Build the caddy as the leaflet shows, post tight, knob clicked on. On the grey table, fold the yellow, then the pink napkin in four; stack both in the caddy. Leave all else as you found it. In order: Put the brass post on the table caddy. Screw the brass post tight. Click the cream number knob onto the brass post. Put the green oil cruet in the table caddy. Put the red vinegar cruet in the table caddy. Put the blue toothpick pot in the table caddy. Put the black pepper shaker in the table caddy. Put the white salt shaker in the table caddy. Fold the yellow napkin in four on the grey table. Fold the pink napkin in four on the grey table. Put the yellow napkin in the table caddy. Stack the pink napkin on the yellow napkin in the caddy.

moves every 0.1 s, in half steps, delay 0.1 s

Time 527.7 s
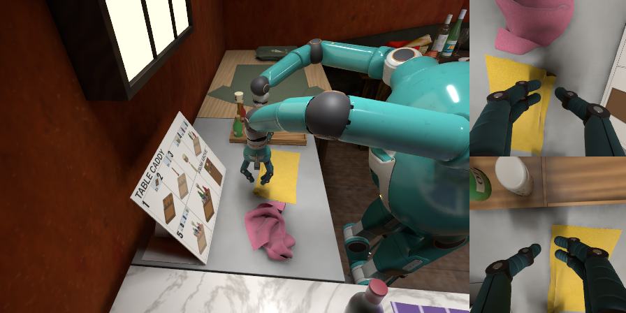C538 R518661487501600500599499488020t500481646i512518646m488518646e575587530 L510661423501600500401501512021t500519646i512482647m488482646e540568366

L500500500500500500500
hold
Rt500503500i500498500m500498500 L502500501t500497500i500502500m500502500
R512500495500502503500t500505500i500495500m500496500 L513502498500502503500t500494500i500505500m500504500
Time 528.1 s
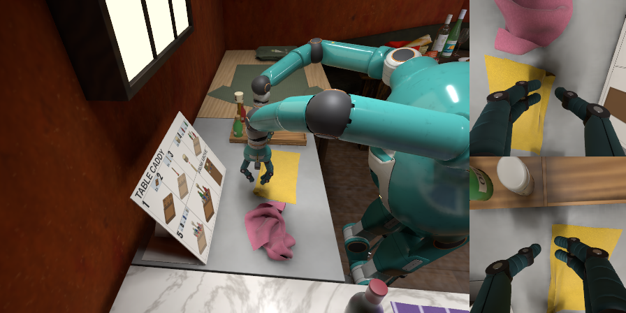C538 R517661487500600500599500488020t500481646i512518646m488518646e576586530 L510660423500600500401500512021t500519646i512482647m488482646e540567365

R530504489501504508500t500505500m500496500 L527504497501504508500m500504500
R554506481502506513500i500496500m500495500 L544504495501506514500i500504500m500504500
R573508474504508517500t500504498i500498499m500498499 L561508494503508518500t500496498i500503499
R587512467504510520500t500501500i500499500m500499500 L572512493504510520500t500499500i500502500m500501500
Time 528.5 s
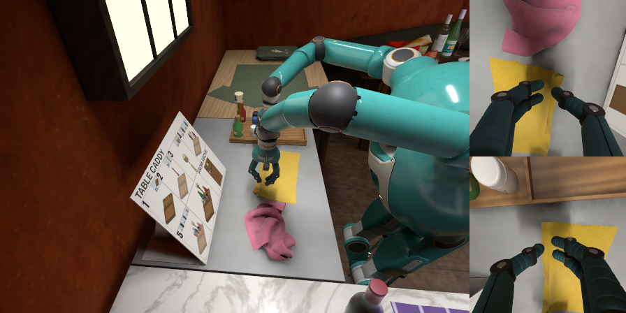C538 R525662483493600501599507485010t500486646i512513646m488513646e579586534 L517661422493600501401492515010t500514646i512487647m488486646e541562364

R592514464503512521500t500503499i500498499m500498499 L576512492503510521500i500501500m500501500
R586514468503510518500t500507497i500494498m500495498 L573514492503510518500
R573516474503508515500t500512495i500491497m500491497 L563516494503508515500e518472537
R551524481502506510500t500497501i500501501m500501501 L545524494502504510500e509494532
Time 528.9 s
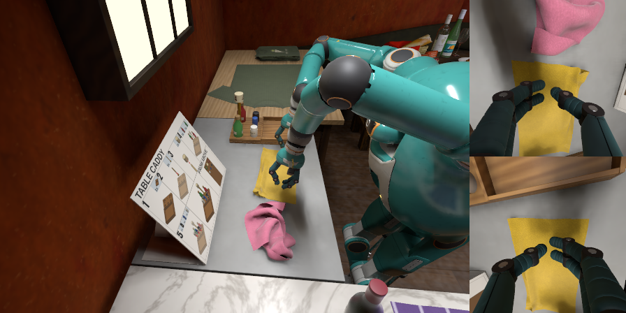C538 R544664476478597505595522478000t500492643i512509645m488510645e586586539 L532664421478598505405478523008t500513646i512488646m488488646e545552368

R532532488502504504500 L528532495500502506500
R522538493i500505502 L518538497
R514536496500500500500m500502501 L511536496
R507524498 L508524497
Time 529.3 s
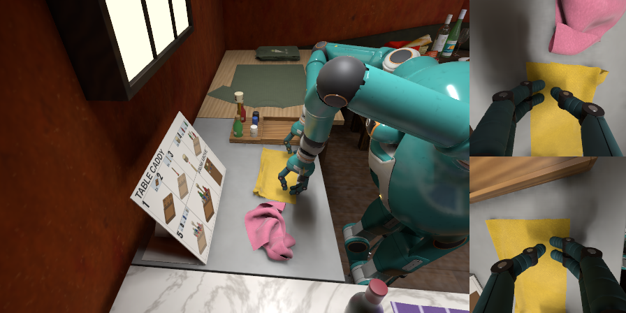C538 R551671474475597506594526476006t500488645i512511646m488511646e586592538 L538671420475597506406474524008t500513646i512488646m488488646e546554373

hold
R500500500 L500500500
hold
hold
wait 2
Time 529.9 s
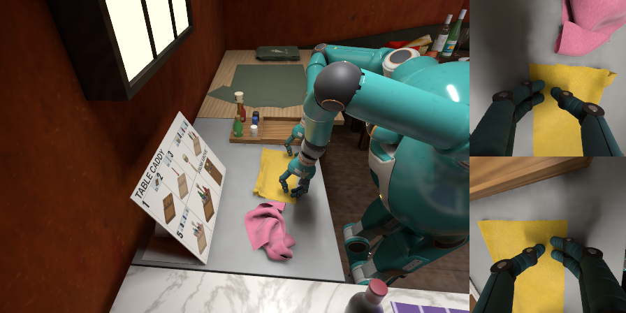C538 R551673473475597506594526476007t500488645i512512646m488512646e586594538 L539673420475597506406474524008t500513646i512488646m488488646e545556374

hold
R500502500 L500502500
hold
R497502500 L497504500
R493502502 L493502502
R490502502 L487502502
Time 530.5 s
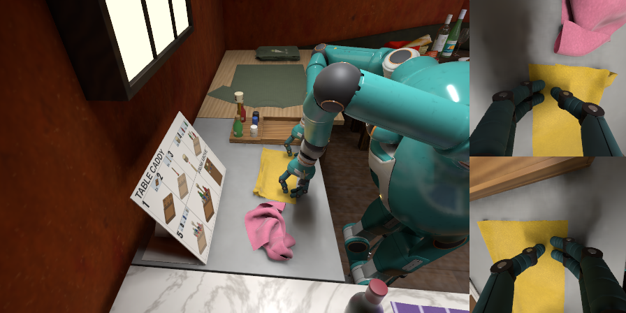C538 R551674474475597506594526476007t500488645i512512646m488512646e586594538 L539674420475597506406474524008t500513646i512488646m488488646e545557374

R487502502 L482502506
R483502504 L479502506
R480502504 L479502506
R480500504 L479502506
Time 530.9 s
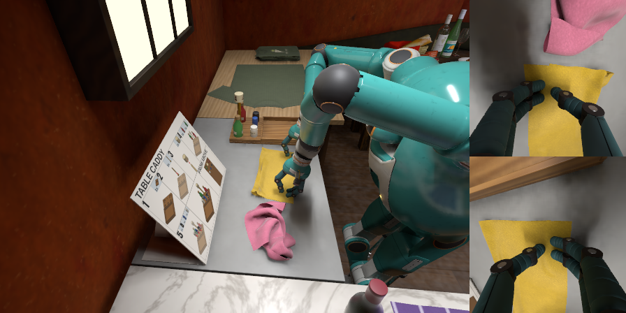C538 R548674474475597506594526476007t500488645i512512646m488512646e585594538 L535674421475597506406474524008t500513646i512488646m488488646e545557374

R482500506 L478500504
R486500504 L480500504m500500501
R493498502
hold
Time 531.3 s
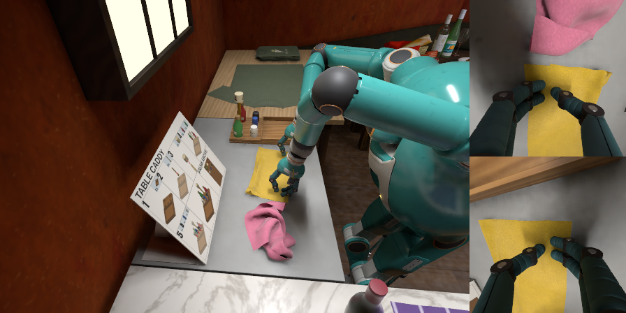C538 R545674475475597506594526476007t500488645i512512646m488512646e585594538 L530674422475597506406474524008t500513646i512488646m488489646e544558373

hold
hold
R499490502498500493500 L498488499498500493500m500498500
R499474502497500485500 L497474500496500486500
R497456500494500476500 L495456503494498476500m500499500
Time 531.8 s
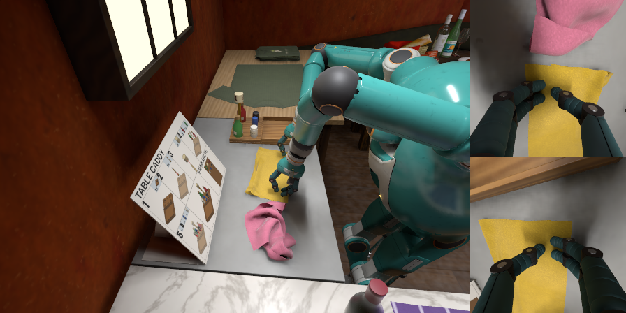C538 R544672475478597505594522476007t500488645i512512646m488512646e585591538 L530672422478597505406478524008t500513646i512488646m488488647e544557371

R496448499492502469500t500495500i500505500m500505500 L499448504494498471500t500504500i500496500m500496500
R494452498493510475500t500486500i500513500m500513500 L503450505495492472500t500512500i500487500m500488500
R491464498494518482500t500479500i500521500m500521500 L506458505497486479500t500520500i500480500m500480500
R489478498496528489500 L503474505499488489500t500518500i500482500m500482500e501494496
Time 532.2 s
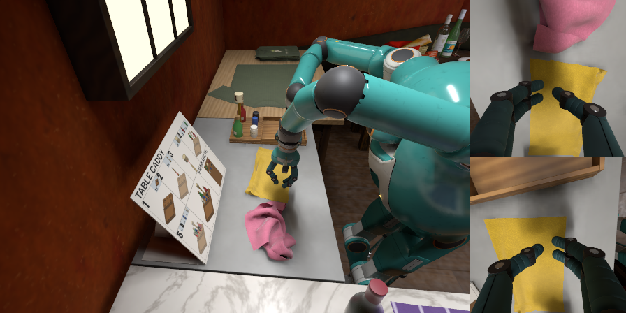C538 R544663475495600501596505472017t500482645i512516646m488517646e583586537 L530663422495600501403495522017t500517646i512484646m488484647e544556366

R487488497498534496500t500490500i500511500 Lm500489500
R487494497500536500500
R486492498500538500500
R486492498500538500500
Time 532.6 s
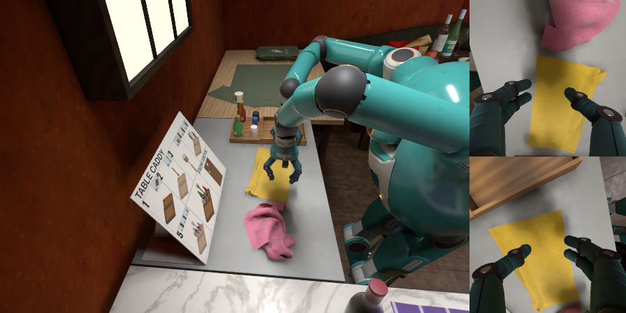C538 R541660475500600500587500450050t500466645i512533646m488533647e582585536 L531660423500600500401500516051t500535646i512467646m488467647e544555366

R489492498500538500500
R489492498500538500500
R486492498500538500500
R484492497500538500500
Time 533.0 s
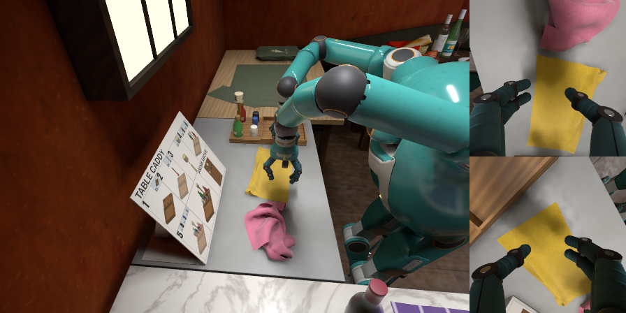C538 R539658474500600500569500428051t500465645i512534646m488534647e581585535 L531660423500600500401500516052t500535646i512466646m488466647e544555366

R487492497501538498500e491492492
R487494497501538498500
R486494498500538500500
R486492498500538500500
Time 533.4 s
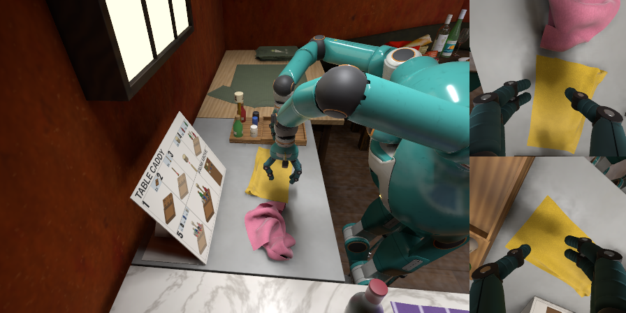C538 R536656474500600500545500411051t500465645i512534646m488534647e579585533 L531660423500600500401500516052t500535646i512466646m488466647e544555366

R489492498500536500500
R487492497502536501500
R486492498502538501500 L502498501498498499500
R486492498500538500500 L506490505498484499500
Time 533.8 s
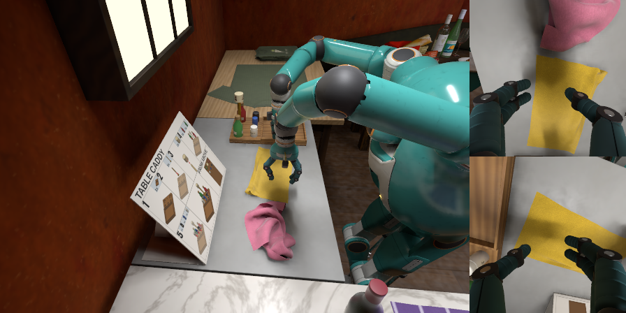C538 R533655473500600500519500402051t500465645i512534646m488534647e578585532 L531660423500600500401500516052t500535646i512466646m488466647e544555366

R486492498500538500500 L509480511500470500500
R486492498500538500500 L512474513500464500500
R487492497500536500500 L512474513500462500500
R487494497500536500500 L512476513500462500500
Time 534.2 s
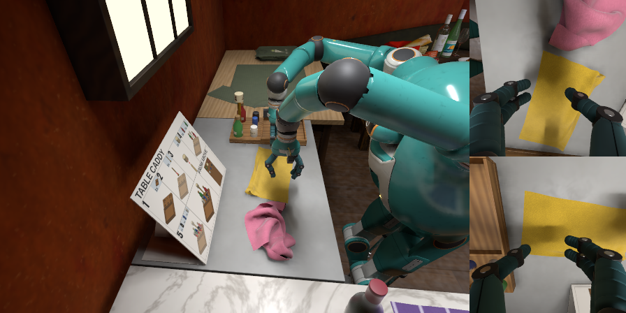C538 R530653473500600500490500401051t500465645i512534646m488534647e576584531 L533656425500600500400500498052t500535646i512466646m488466647e545552367

R487494497500538500500e492492493 L512476513500462500500
R489492498500538500500 L514476515500462500500
R487490499500538500500 L514476515500462500500
R486492498500538500500 L511474518500462500500
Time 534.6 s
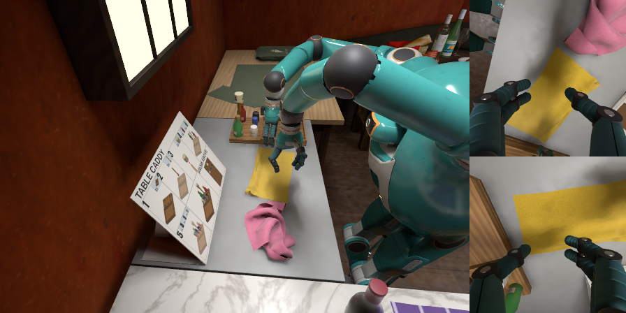C538 R527651472500600500459500409051t500465645i512534646m488534647e574583529 L536650428500600500406500466052t500535646i512466646m488466647e549546371

R487494497500538500500 L511478520500462500500
R487492497500538500500 L510482528500464500500
R487492497500536500500 L511484533500464500500
R486492498500536500500 L513486537501462498500
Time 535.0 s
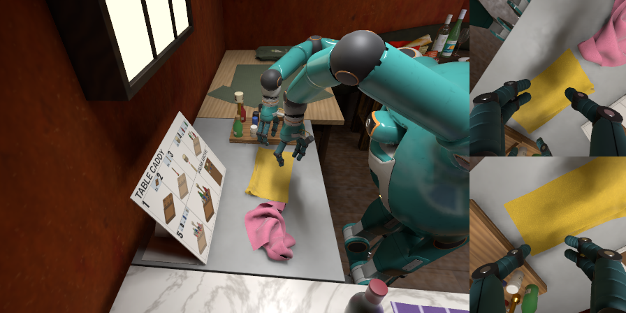C538 R524650472500600500437500422051t500465645i512534646m488534647e573583528 L538646433499600500417500444052t500535646i512466646m488466647e551543375

R486492498500538500500 L510486540501462498500
R487492497500538500500 L510486540500462500500
R487492497500538500500 L511488542498464499500
R487492497500538500500e492492491 L510488540500464500500
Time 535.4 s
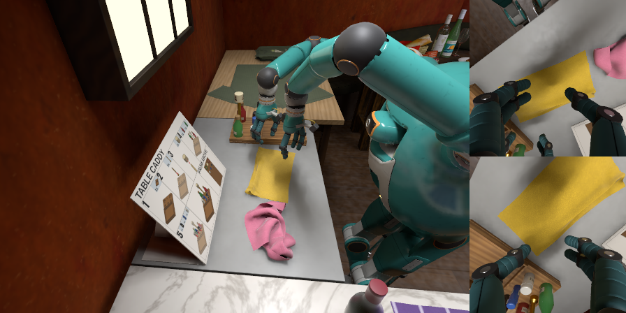C538 R521648471500600500418500443051t500465645i512534646m488534647e572583526 L540643441500600500437500423052t500535646i512466646m488466647e555541382

R487494497500538500500e492490491 L510488538500466500500
R490494494500538500500 L508490531500472500500
R491494492500538500500 L506494521500482500500
R491496492500536500500 L502498510500490500500
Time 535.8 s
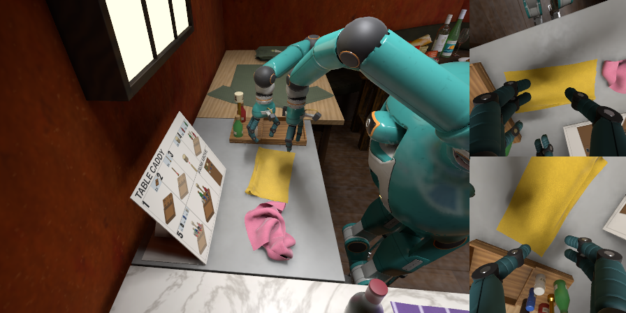C538 R518646470500600500405500468051t500465645i512534646m488534647e570582524 L542640449500600500458500409052t500535646i512466646m488466647e559541389

R491496489500536500500 L500498503
R492496488500538500500
R492496491501538498500 L500500500
R492496491501538498500
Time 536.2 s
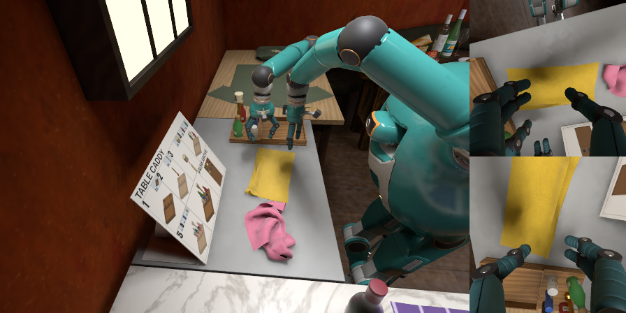C538 R516645468500600500400500496051t500465645i512534646m488534647e568582522 L543640450500600500462500408052t500535646i512466646m488466647e559541391

R492496491500538500500
R491496489500538500500
R491496489500536500500
R492496488500536500500
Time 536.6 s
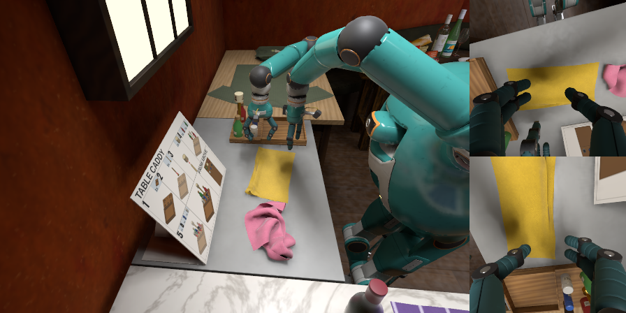C538 R515645466500600500403500525051t500465645i512534646m488534647e567582519 L543640450500600500462500408052t500535646i512466646m488466647e559541391

R492496491502538501500
R492496491502538501500e494492489
R492496491500538500500e494492489
R492496488500538500500e494496489
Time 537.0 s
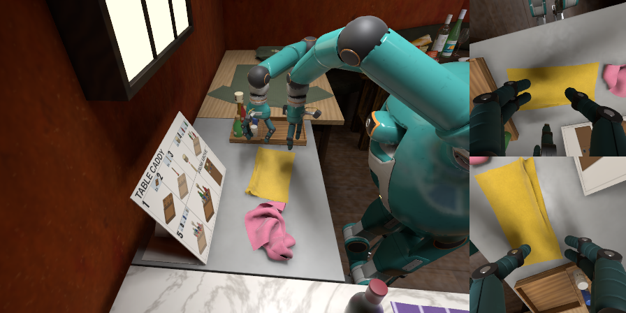C538 R513644464500600501414499551051t500465645i512534646m488534647e565581517 L543640450500600500462500408052t500535646i512466646m488466647e559541391

R494498489500538500500e494498489
R492496491500538500500
R492496491500536500500
R491496489500536500500
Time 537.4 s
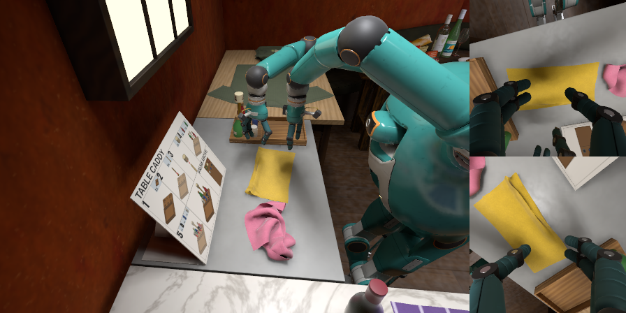C538 R511643461500600500435500576051t500465645i512534646m488534647e563580514 L543640450500600500462500408052t500535646i512466646m488466647e559541391

R491496489500538500500
R492496491500538500500
R492496491500538500500
R491496489500538500500
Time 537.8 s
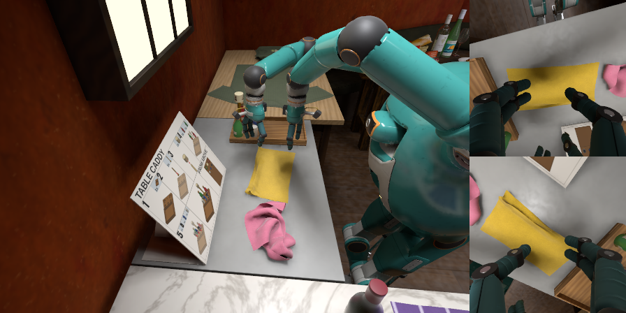C538 R509642459500600500456500590051t500465645i512534646m488534647e562580512 L543640450500600500462500408052t500535646i512466646m488466647e559541391

R492496488500538500500
R492496491500538500500
R492496491500536500500
R492496491501536498500e495490485
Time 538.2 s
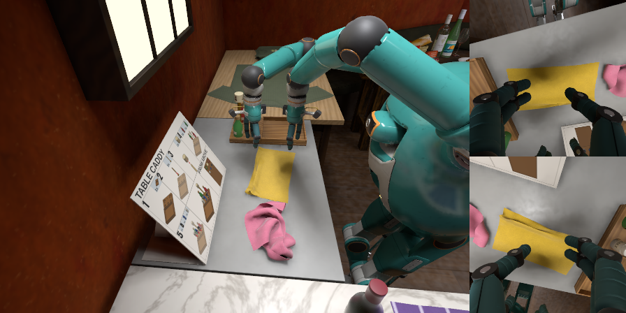C538 R507641457500600500483500599051t500465645i512534646m488534647e561580510 L543640450500600500462500408052t500535646i512466646m488466647e559541391

R492496491501534498500
R494496492500528500500
R497500495500520500500
hold
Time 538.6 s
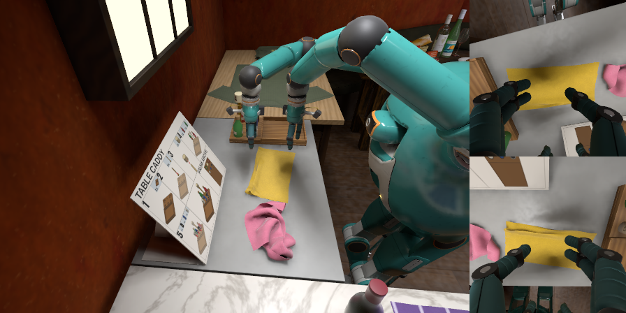C538 R506640455500600500508500600051t500465645i512534646m488534647e560579507 L543640450500600500462500408052t500535646i512466646m488466647e559541391

hold
R501500498500500500500
hold
R500500500
R500502500 L500502500
R502514501500502497500 L493514499503500503500
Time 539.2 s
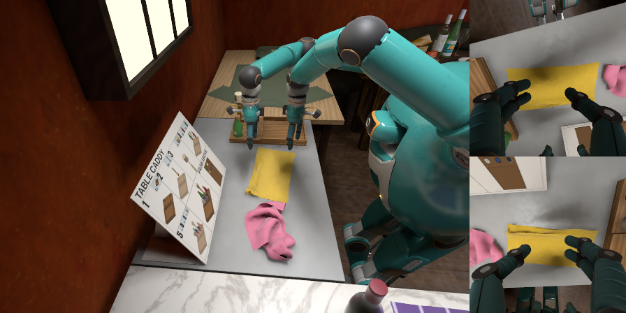C538 R506640455500600500512500599051t500465645i512534646m488534647e560579507 L543640450500600500462500408052t500535646i512466646m488466647e559541391

R506532502500506494500 L489532498503500505500
R512556505498508490500 L481556497503500508500
R515572507498512487500 L474572496505500512500
R516584509499514486500 L469582497508500515500
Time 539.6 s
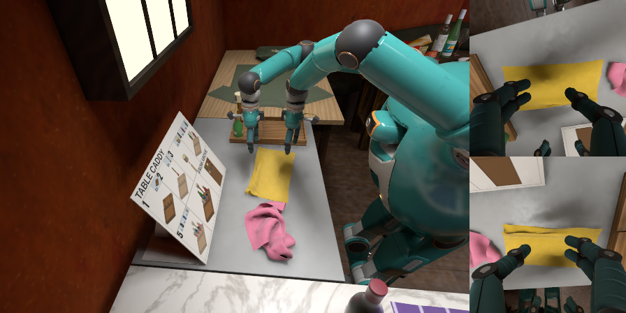C538 R507647455504600500516500599051t500465645i512534646m488534647e559583506 L540647450496600502462500408052t500535646i512466646m488466647e558543392

R518586507499512486500 L469584497508502515500
R515580507499510486500 L474578496508502512500
R509568505498508490500e498534490 L481568497505500510500
R504552501498506496500 L489554498
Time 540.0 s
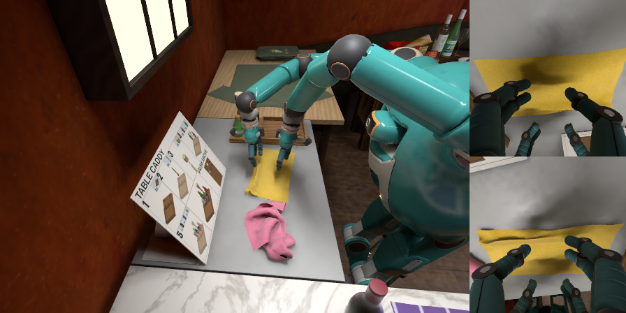C538 R511665457515599498525499597051t500465645i512534646m488534647e559594505 L534664449487599507461502408052t500535646i512466646m488466647e557551398

R503540500 L497540500
R500522500 L500520500502500501500
hold
hold
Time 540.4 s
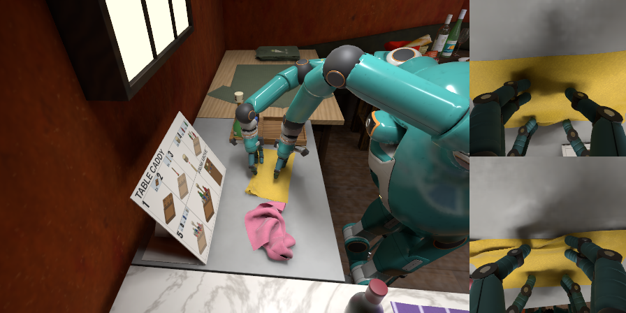C538 R512674457517599497527499596051t500465645i512534646m488534647e559598504 L532673449485598508461502408052t500535646i512466646m488466647e557557401

L500500500
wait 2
R500502500 L500502500
R500504500 L500504500
R503506500 L499506502
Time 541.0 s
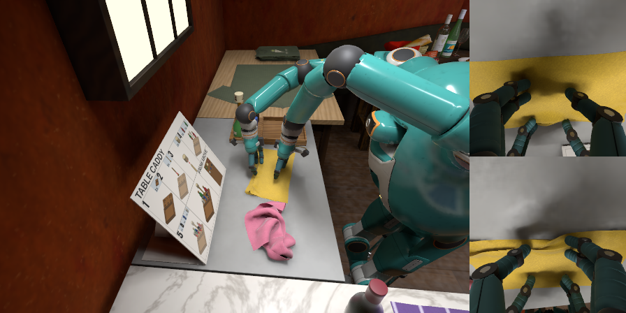C538 R512674457517599497527499596051t500465645i512534646m488534647e559598504 L533673449485598509461502408052t500535646i512466646m488466647e557557402

R503508500 L499506502
L498508499
Li500499501
R502508501t500505500i500496501m500495500 L500506500t500495500i500504501m500505500
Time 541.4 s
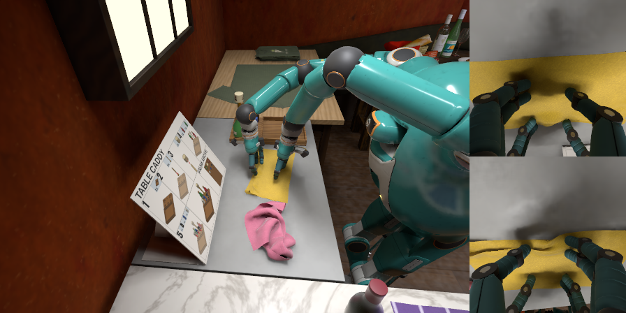C538 R512674457516599497527498596051t500465645i512533646m488534647e559598504 L532674449485598509461502408052t500535646i512467646m488466647e557558402

R502508504 L500506503
R503508505i500496501m500495500 L500506506t500495500m500505500
R503508505t500504500i500496501m500495500 L502506504t500494500i500504501m500505500
R503506505t500504500i500496501m500495500 L502506504t500494500i500504501m500505500
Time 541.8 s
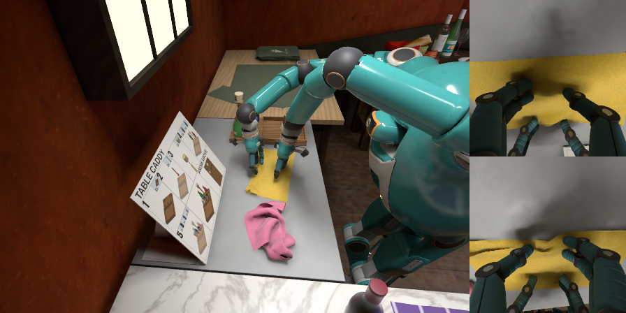C538 R512674458516599497527498596042t500470645i512530646m488528647e559598504 L533674450485598509461502408042t500530646i512470646m488472647e557558402

R503506505t500504500i500496501m500495500 L503506505t500494500i500504501m500505500
R503506505t500504500i500496501m500495500 L503506505t500494500i500504501m500505500
R503506505t500504500i500496501m500495500 L503504505t500494500i500504501m500505500
R502506504t500504500i500496501m500495500 L502504504t500494500i500504501m500505500
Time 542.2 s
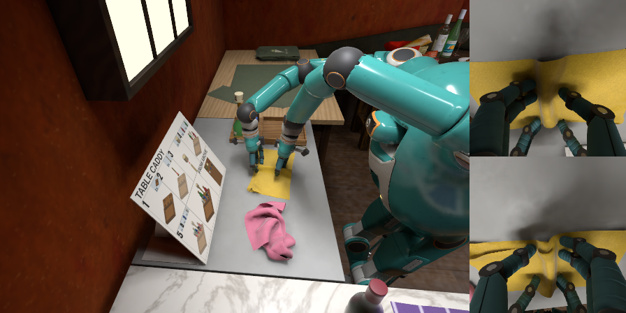C538 R512674460516599497527498596032t500475645i512525646m488523647e560598505 L533674451485598509461502408031t500524646i512475646m488477647e558558402

R502506504t500504500i500497501m500495500 L502506504t500494500i500504501m500505500
R503506505t500504500i500496501m500495500 L503506505t500494500i500504501m500505500
R503506505t500504500m500495500 L503506505t500494500i500504501m500505500
R503506505t500504500i500497501m500495500 L502506504t500494500i500504501m500505500
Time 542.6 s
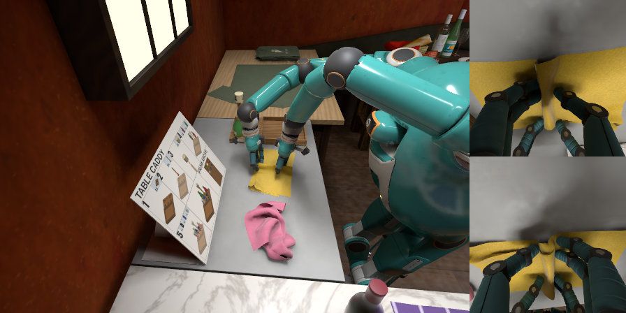C538 R513674461516599497527498596022t500479645i512520646m488517647e560598507 L534674453485598509461503408018t500517646i512481646m488483647e558559403

R502506504t500504500i500497501m500495500 L502506504t500494500i500504501m500506500
R502506504t500504500i500497501m500495500 L502506504t500494500i500504501m500506500
R503506505t500504500i500497501m500495500 L502506504t500494500i500504501m500506500
R503506505t500504500i500497501m500495500 L502506504t500494500i500504501m500506500
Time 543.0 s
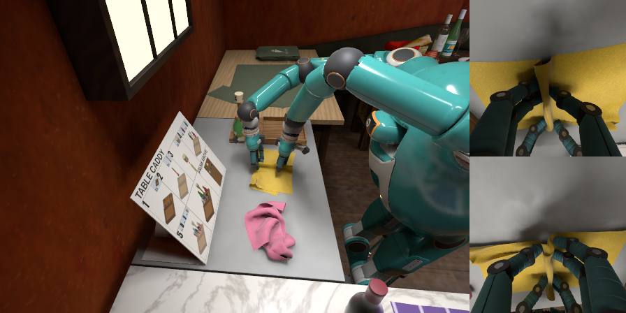C538 R513674462516599497527498596012t500484645i512515646m488512647e561598508 L534674454485598509461502408005t500510646i512487646m488490647e558559404

R502506504t500504500i500497501m500495500 L502506504t500494500i500504501m500506500
R502508504t500504500i500497501m500494500 L503506503t500494499i500504500m500506499
Rt500505500i500497501m500494500 Lt500496499i500504501m500508499
Rt500505500i500497501m500494499 L502508501t500497498i500505500m500505498
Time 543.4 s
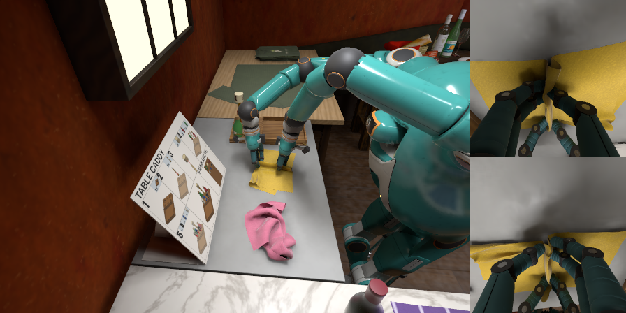C538 R513674463516599497527499596004t500488646i512511646m488507647e561598509 L535674455484598509461502408000t500507647i512491646m488492648e559559405

R500508500t500503500i500497501m500494499 Li500505500m500504498
R500508500t500501499i500496500 Lt500492497i500502499m500507497
R500508500i500495500 Lt500486494i500505497m500511495
Rm500496498 L500506497t500481490i500509495m500515493
R500506500i500496500 Lt500480490i500510495m500516492
